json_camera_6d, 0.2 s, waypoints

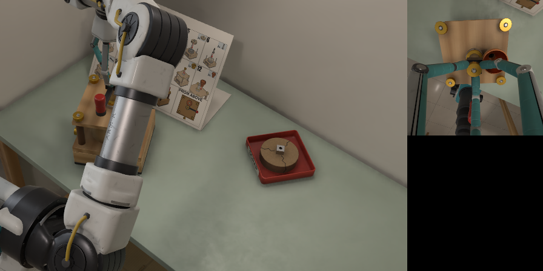R -233 -146 1485, -7 67 74, 75 52 -40, 21, tips 0 -19 198, 14 7 198, -13 10 199. Camera 1272, 7 -67 -74
{"arm": {"position": [-0.233, -0.146, 1.485], "rotation": [0.653, -0.526, 0.545, 0.754, 0.520, -0.402], "gripper": 0.021, "thumb": [0.000, -0.019, 0.198], "index": [0.014, 0.007, 0.198], "middle": [-0.013, 0.010, 0.199]}}

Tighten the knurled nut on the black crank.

{"arm": {"position": [-0.234, -0.147, 1.485], "rotation": [0.647, -0.529, 0.549, 0.759, 0.516, -0.397], "gripper": 0.008, "thumb": [0.000, -0.017, 0.198], "index": [0.012, 0.006, 0.197], "middle": [-0.012, 0.007, 0.198]}}
